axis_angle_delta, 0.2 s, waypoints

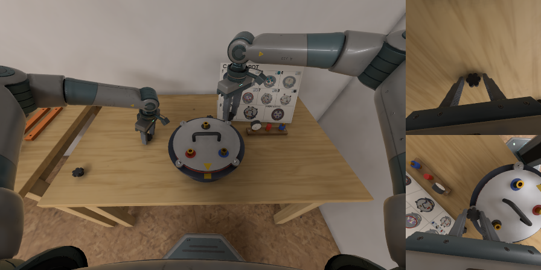R 612 -100 179, 0 0 -100, -63 78 0, 37. L 613 291 19, 8 28 -96, -96 28 0, 58. Base. Camera 134 3 602, 65 2 -76, 2 -100 0

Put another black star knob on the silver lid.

right position: 0.0 0.0 0.0; gripper: 2.7
left position: 0.0 -0.1 0.0; gripper: 5.4
base: 0.0 0.0 0.0
